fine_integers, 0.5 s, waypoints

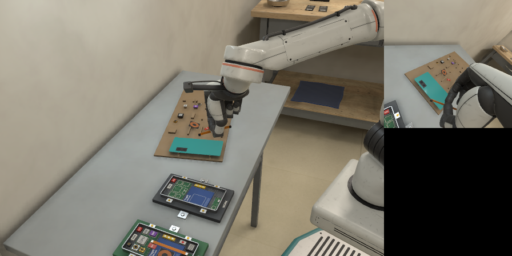R 438 322 140, 5 6 -100, 77 -64 -1, 0, tips 25 57 154, 27 74 157, 9 62 99, -14 58 88, -31 56 79. Base. Camera -74 927 706, 58 -58 -57, -74 -67 -5
43782,32216,13996,-28096,-13128,-1088,0,2465,5747,15411,2651,7439,15659,930,6212,9873,-1441,5774,8755,-3051,5640,7945,0,0,0

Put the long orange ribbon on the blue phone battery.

47083,23668,15270,-25297,-17800,-1081,0,2473,5847,15368,2629,7408,15533,914,6204,9870,-1467,5806,8779,-2972,5641,7970,16,22,-1
